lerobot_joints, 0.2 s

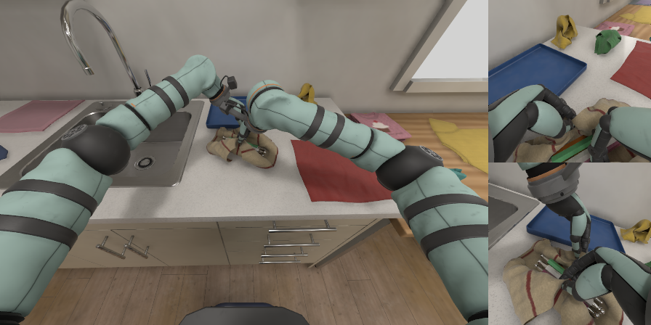R joints 87 36 -53 97 84 -103 129, 584 14 970, 0 43 -90, 96 -25 -12, 0, tips 11 40 102, 19 44 105, 3 46 105. L joints 96 29 -57 48 124 -86 50, 647 -5 973, -46 -37 -81, -86 41 30, 0, tips 6 -42 101, 17 -38 103, 4 -49 107. Torso joints 178. Base. Head 0 35. Camera 192 0 1293, 68 0 -73, 0 -100 0
{"right_j1.pos": 86.8, "right_j2.pos": 36.1, "right_j3.pos": -53.0, "right_j4.pos": 97.1, "right_j5.pos": 83.8, "right_j6.pos": -102.5, "right_j7.pos": 128.6, "right_grip.pos": 0, "right_thumb_x.pos": 11.1, "right_thumb_y.pos": 39.9, "right_thumb_z.pos": 101.7, "right_index_x.pos": 18.8, "right_index_y.pos": 44.4, "right_index_z.pos": 104.6, "right_middle_x.pos": 2.9, "right_middle_y.pos": 45.7, "right_middle_z.pos": 105.0, "left_j1.pos": 96.4, "left_j2.pos": 29.2, "left_j3.pos": -56.6, "left_j4.pos": 47.5, "left_j5.pos": 123.9, "left_j6.pos": -86.1, "left_j7.pos": 49.5, "left_grip.pos": 0, "left_thumb_x.pos": 6.3, "left_thumb_y.pos": -41.5, "left_thumb_z.pos": 100.9, "left_index_x.pos": 16.9, "left_index_y.pos": -38.5, "left_index_z.pos": 102.7, "left_middle_x.pos": 3.9, "left_middle_y.pos": -48.5, "left_middle_z.pos": 106.9, "t1.pos": 178.1, "forward.pos": 0.0, "left.pos": 0.0, "turn_left.pos": 0.0, "pan.pos": 0.0, "tilt.pos": 35.0}

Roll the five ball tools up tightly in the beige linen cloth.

{"right_j1.pos": 85.6, "right_j2.pos": 36.1, "right_j3.pos": -52.7, "right_j4.pos": 97.1, "right_j5.pos": 83.7, "right_j6.pos": -101.1, "right_j7.pos": 127.3, "right_grip.pos": 0, "right_thumb_x.pos": 16.1, "right_thumb_y.pos": 62.5, "right_thumb_z.pos": 88.6, "right_index_x.pos": 15.8, "right_index_y.pos": 26.4, "right_index_z.pos": 94.5, "right_middle_x.pos": 3.9, "right_middle_y.pos": 35.9, "right_middle_z.pos": 99.8, "left_j1.pos": 96.4, "left_j2.pos": 29.2, "left_j3.pos": -56.6, "left_j4.pos": 47.5, "left_j5.pos": 123.9, "left_j6.pos": -86.1, "left_j7.pos": 49.5, "left_grip.pos": 0, "left_thumb_x.pos": 13.9, "left_thumb_y.pos": -48.6, "left_thumb_z.pos": 98.5, "left_index_x.pos": 16.8, "left_index_y.pos": -37.2, "left_index_z.pos": 101.8, "left_middle_x.pos": 4.1, "left_middle_y.pos": -40.3, "left_middle_z.pos": 102.9, "t1.pos": 178.1, "forward.pos": -0.1, "left.pos": -0.1, "turn_left.pos": 0.0, "pan.pos": 0.0, "tilt.pos": 35.0}
